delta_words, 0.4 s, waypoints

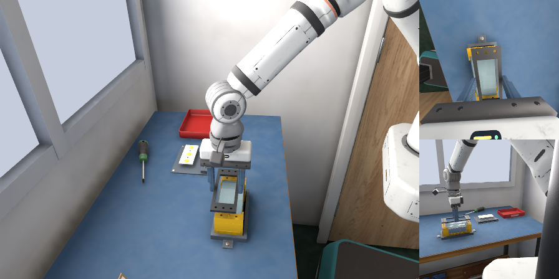R 24 479 540, 1 100 0, -99 1 15, 57. Camera 1371, -2 54 84, 100 3 0

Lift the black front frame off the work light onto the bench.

R left 83 down 27 away 12 tipaway 0 close 4
